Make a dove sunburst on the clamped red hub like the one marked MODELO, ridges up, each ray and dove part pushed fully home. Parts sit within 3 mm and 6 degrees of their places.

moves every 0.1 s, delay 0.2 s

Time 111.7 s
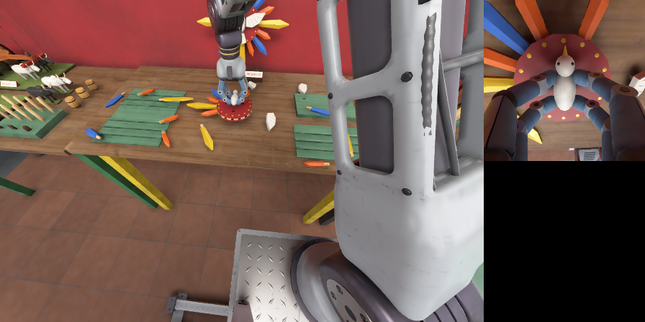C555 R494594390505600501600495493015t518485646i518516645m482516646r482483646e522488312

Ri500490496m500487495r500512496
R500500500t500507497r500511496
hold
hold
Rt500506498i500492498m500490497r500509497
Rt500502499i500497499m500497499r500503499
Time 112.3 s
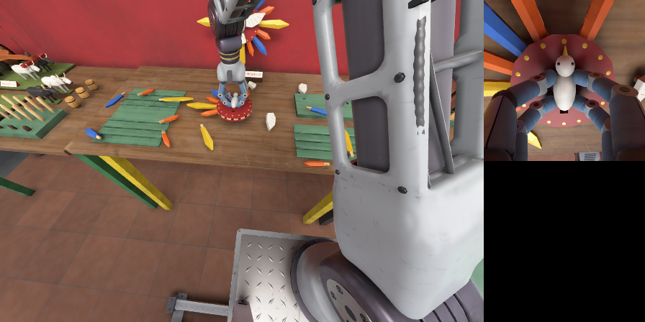C555 R494596390505600501600495493017t519484646i518517646m482517647r482482646e522489313

Rt500499500i500501500m500501500r500499500
hold
Rt500499500i500501500m500501500
Rt500499500i500501500r500499500
Rt500497500i500503500m500503500r500497500
Rt500492500i500508500m500508500r500493500
Rt500491500i500509501m500509500r500492500
hold
Ri500503501r500495501
Rr500496501
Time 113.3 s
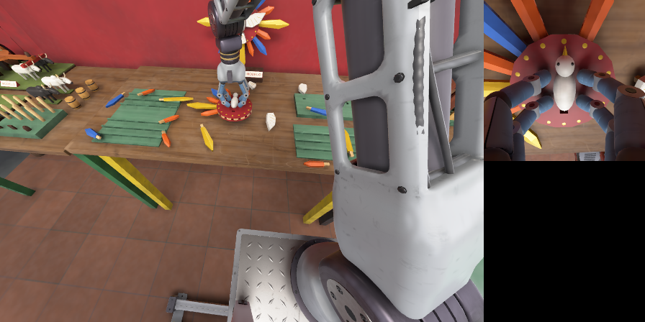C555 R494596390505600501600495493035t519474646i518526646m482525647r482475646e522489313

Rr500496501
hold
Rr500496501
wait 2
R502486497500499499500
R507473493500497500500
R521472481500490500500r500501500
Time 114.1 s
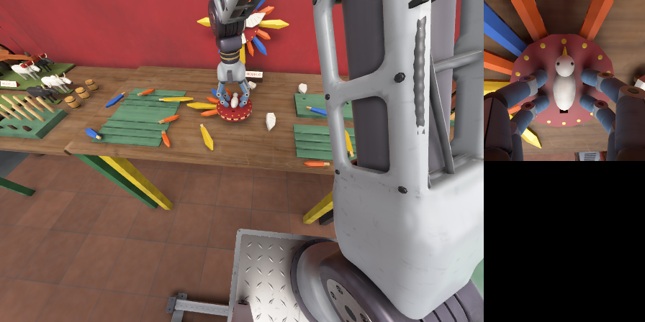C555 R494594390506600501600494493038t519473646i518528647m482528647r482470647e523488311

R537481469499482500500r500503499
R545489461498475500500
R547497459498470500500
R548500459498468500500r500501500
R548499460498468501500
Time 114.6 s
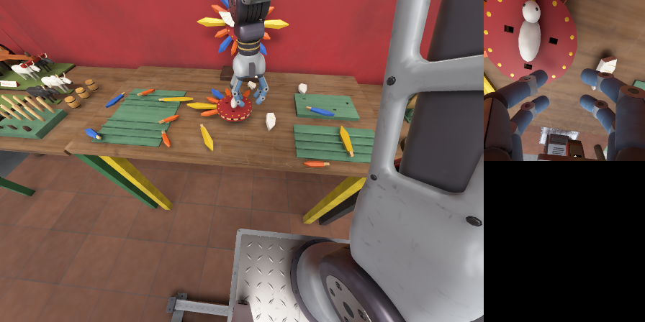C555 R512585373504600501596496529038t519473646i518528647m482528647r482472646e534475295

R548500460498467501500
R548500460499467500500
R547500460499468500500
R547500460499468500500
R548500460499467500500
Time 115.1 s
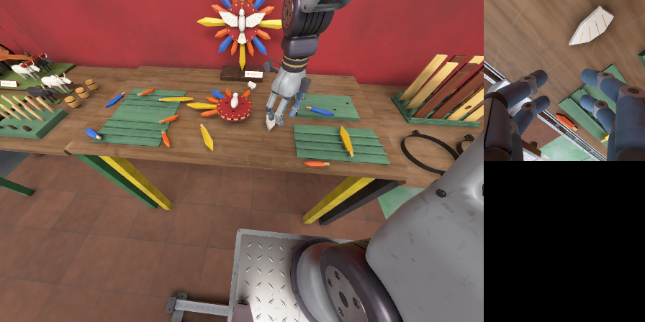C555 R538585352502600501563498578038t519473646i518528647m482528647r482473646e546466276

R548500459499467500500
R547504460499470500500
R544509463499475499500
R533518473499484499500
R519524484499492499500
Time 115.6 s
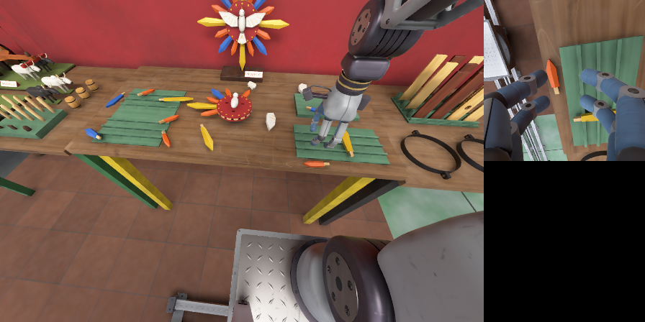C555 R564588329500600501510500600038t519473646i518528647m482528647r482473646e551463259

R508518494
hold
hold
hold
hold
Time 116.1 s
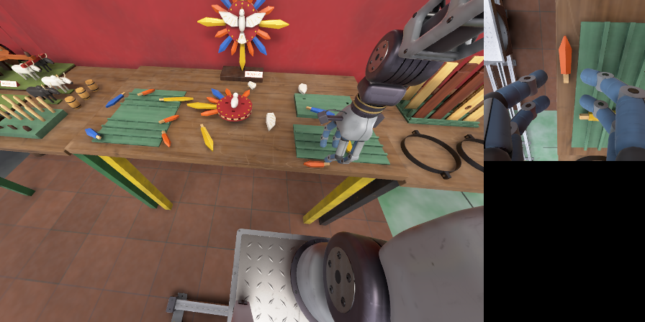C555 R567594326500600500506500600038t519473646i518528647m482528647r482473646e552464261

hold
R499500501
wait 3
R503502500t500503500i500496500m500496500r500503500
R506505500t500506500i500493500m500493500r500507500
R509507499500501500500t500509500i500490500m500490500r500510500
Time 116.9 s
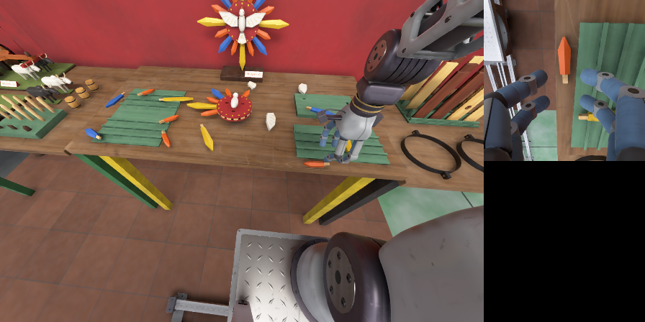C555 R567594326500600500506500600037t519473646i518527647m482527647r482473646e552464262

R510509499500502500500t500510500i500489500m500489500r500511500
R511510499t500505499i500491498m500492498r500508498
R510510500500502500500t500499500i500499500m500499500r500501500
R510510499500502500500t500501500i500498500m500498500r500501500
R509511499500502500500t500503500i500495499m500496499r500504499
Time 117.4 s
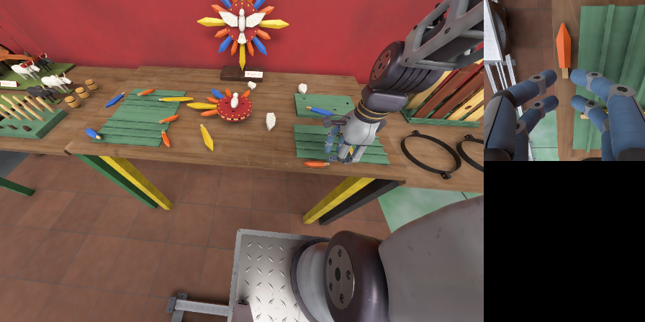C555 R573599326500600500508500600015t519483646i518514646m482515646r482485646e555464267

R507512499t500512496i500482493m500483493r500517493
R506513500500501500500t500500501i500500501m500500501r500501500
R504514500t500501500i500499500m500499500r500501500
R502514500t500496502i500509503m500507503r500493503
R501512500t500499501r500496502
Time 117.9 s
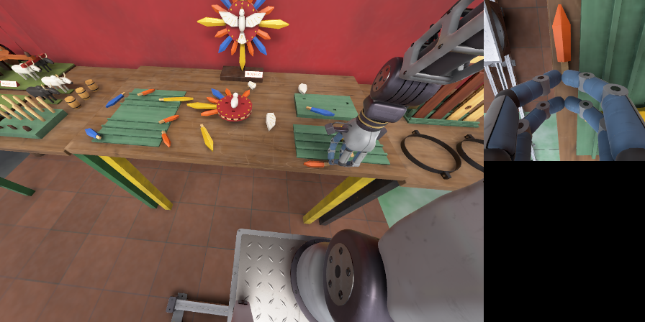C555 R576605326500600500511500599005t519487646i518509645m482510645r482490644e558466273

R500509500
R495504500
R488501501
R481500502
R476500503
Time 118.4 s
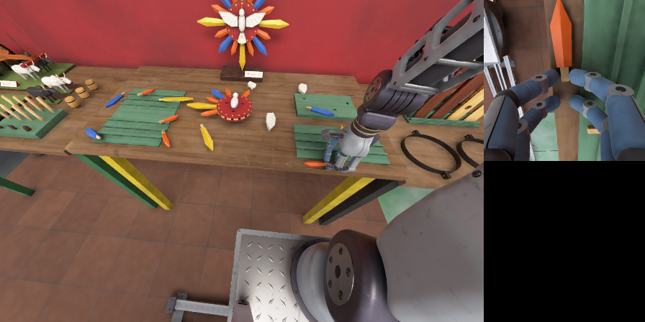C555 R573609326500600500511500599011t519486647i518514646m482514646r482487646e558467277

R473500503
R471500503
R472500503
R473500502
R477500502
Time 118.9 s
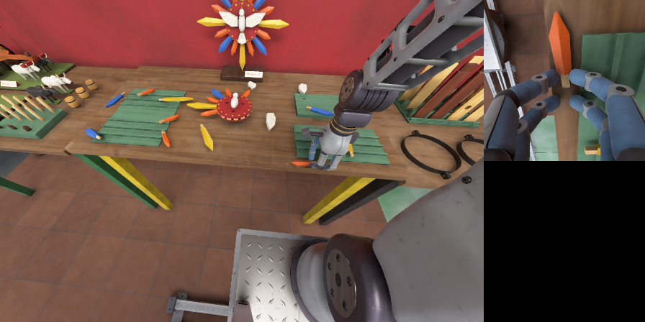C555 R559609327500600500511500599011t519486647i518514646m482514646r482487646e553467277

R481500502
R487500502
R492500501
R496500500
hold
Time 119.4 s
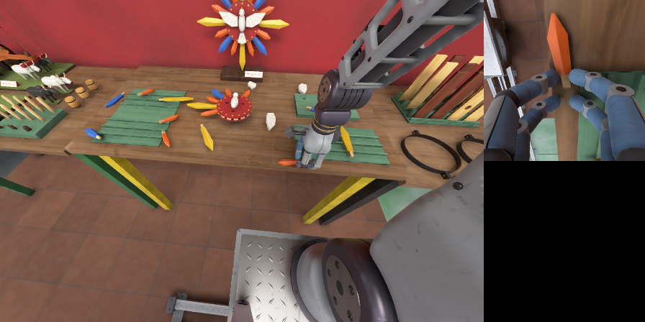C555 R551609328500600500511500599011t519486647i518514646m482514646r482487646e550467277

hold
hold
R500486500t500496500i500504500m500504500r500496500
R498471500500499500500t500493500i500507500m500507500r500493500
R486461500501494500500t500490500i500510500m500510500r500490500
R473462500501489499500t500491500i500510500m500510500r500490500
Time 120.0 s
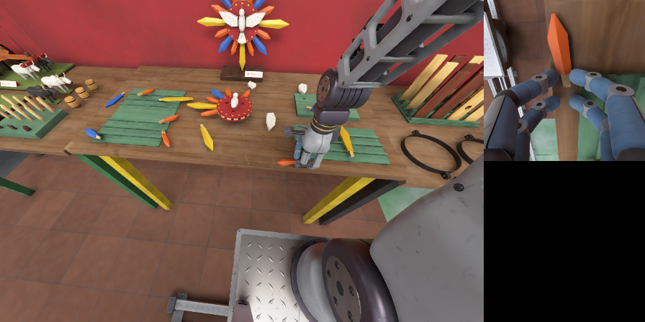C555 R551605328500600500511500599015t519484647i518515646m482515646r482485646e549465271

R469478499501489499500
R474498500500493500500
R484505500
hold
hold
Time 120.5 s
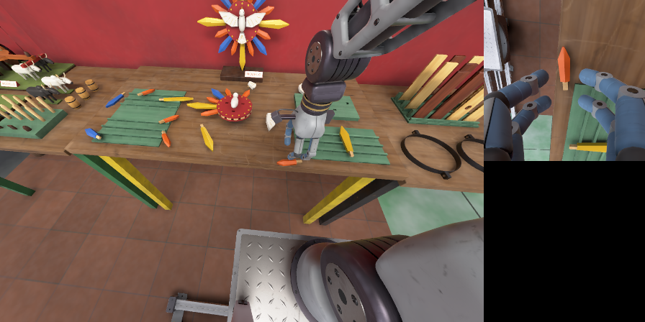C555 R539594328501600501496499600036t519474647i518526646m482526646r482474646e547464262

hold
R503513501499500501500t500501500i500499500m500499500r500501500
R506526502498499501500t500505499i500494499m500493499r500506499
R506533502498499501500t500501500i500499500m500499500r500501500
R503531500499500501500
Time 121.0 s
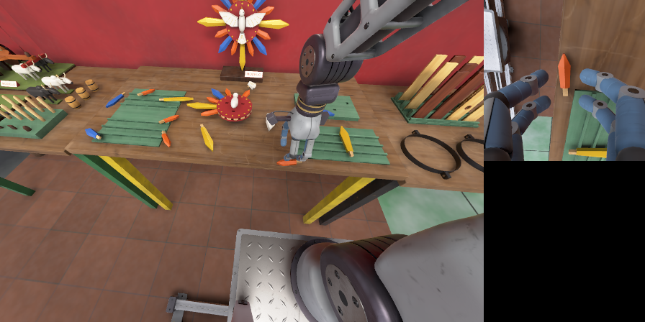C555 R539598328500600500496500600036t519474647i518526646m482526646r482474646e546465268

R501523500
R500513500
R500505500
hold
hold
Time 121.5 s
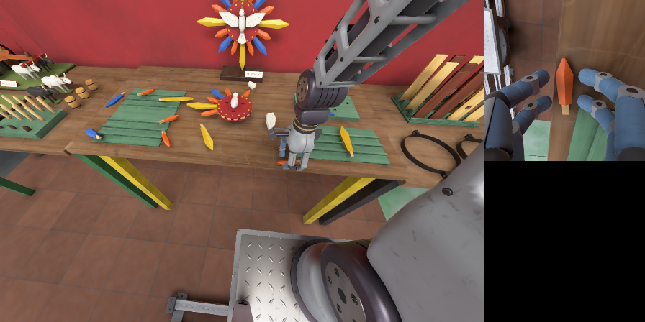C555 R540610328499600498496502600034t519475647i518525646m482525646r482475646e546467279

hold
Rt500504500i500497500m500497500r500503500
Rt500505500i500496500m500496500r500504500
Rt500505500m500496500r500504500
Rt500505500i500496500m500496500r500504500
Rt500505500i500496500m500496500r500504500
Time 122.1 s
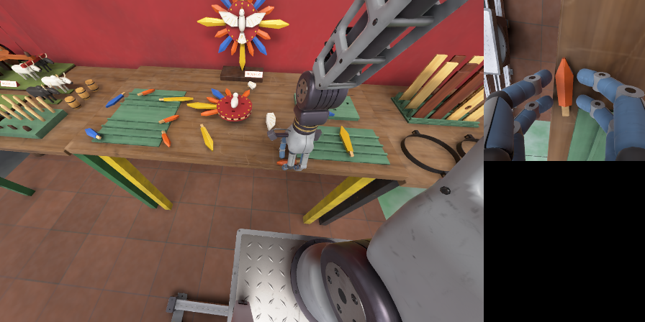C555 R540610328499600498496502600026t519480647i518522646m482522646r482478646e546467279

Rt500505500i500496500m500496500r500504500
Rt500505500i500496500m500496500r500504500
Rt499500500i500501500m500496500r500504500
Rt500500499i500501500m500496500r500504500
Rm500498500r500504500
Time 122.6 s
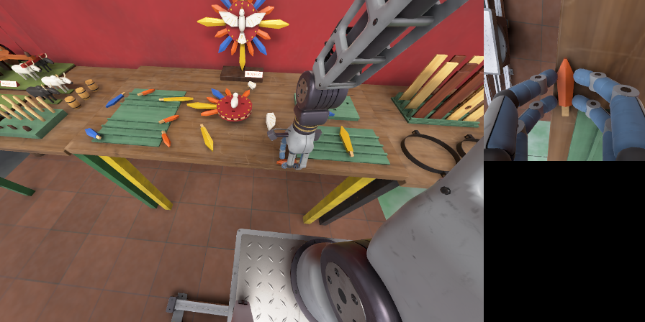C555 R540610328499600498496502600018t518485647i518519647m482517647r482484646e546467279

Rt500502500i500498500r500501500
Rt500514495i500480493m500481492r500518492
Rt500526487i500464481m500465480r500534480
Rt500529483i500460476m500460474r500539474
R500500500t500523487i500467480m500466478r500534478
R500496500t500523486i500466479m500465477r500535477
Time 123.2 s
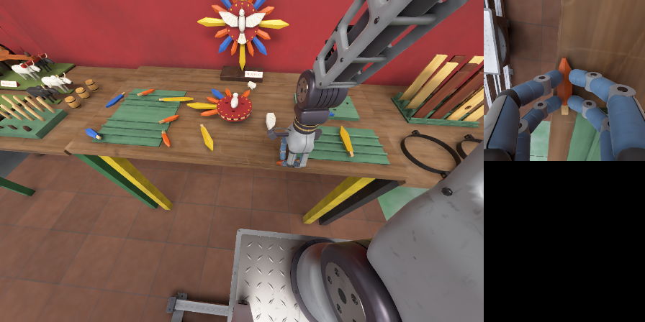C555 R540609328499600498496502600006t518491645i518513645m482511645r482489645e546467279

R499485501500498500500t500524485i500465478m500464476r500536476
R498471502500494500500i500464477m500463475r500537475
R492467506500484500500t500525484i500463476m500462474r500538474
R483473512501471500500t500526484i500462475m500461473r500539473
R477482517501462500500t500527483i500462474m500461472r500539472
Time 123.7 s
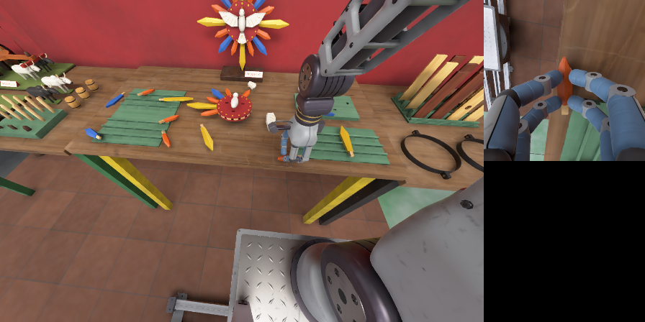C555 R538599330499600498484501599006t518491645i518513645m482511645r482489645e546465270

R474489519500459500500t500527482i500461473m500460471r500540471
R472494520500459500500
R472496520501459500500
R472496520501459501500
R472497520500460500500
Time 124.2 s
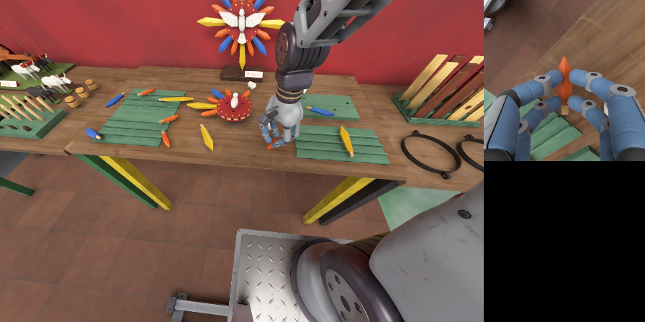C555 R525593340500600499422501563006t518491645i518513645m482512645r482489645e542466273

R472498520500460500500
R472499520501459500500
R472503521501461500500
R470510524501466500500
R475515521500476500500
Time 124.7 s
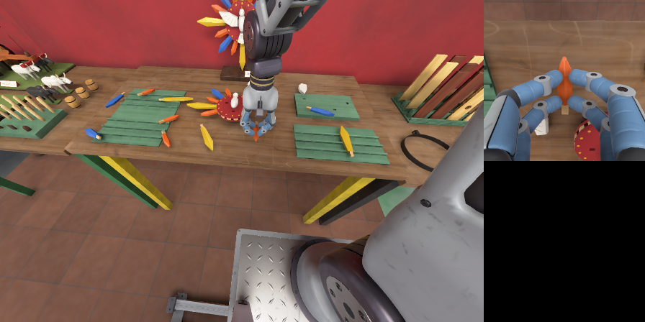C555 R510593351500600500400500493006t518491645i518513645m482512645r482489645e536469283

R486515513
R495512506
R499507502501500501500
R500503500
R500501500
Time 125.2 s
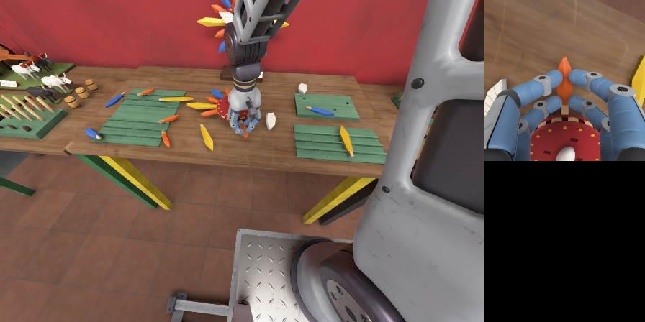C555 R503599357500600500404500472006t518491645i518513645m482512645r482489645e530474292

hold
hold
hold
R500499506499499500500
R499499510498498499500
R499500509
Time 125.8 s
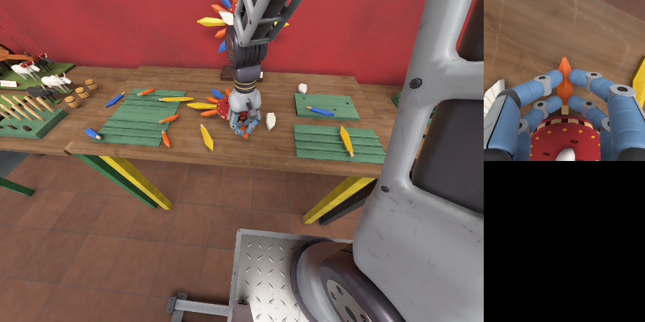C555 R503600357500600500404500472006t518491645i518513645m482512645r482489645e530474293

R498500506
R498500505
R498500505
R499500505
R499500506
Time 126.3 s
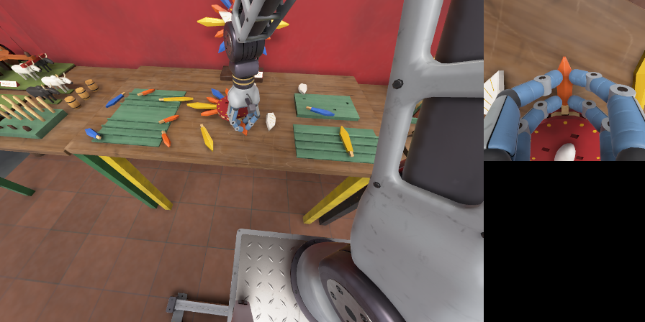C555 R502599361501600498405500470006t518491645i518513645m482512645r482489645e529476296

R498500508
R497500509
R497500509
R498500509
R498500509
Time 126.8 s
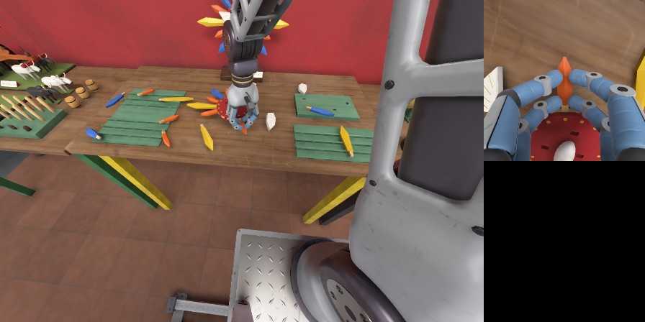C555 R501599363501600497405500470006t518491644i518513645m482512645r482489645e529477297

R498500509
R497500509
R498500509
R498500507
hold
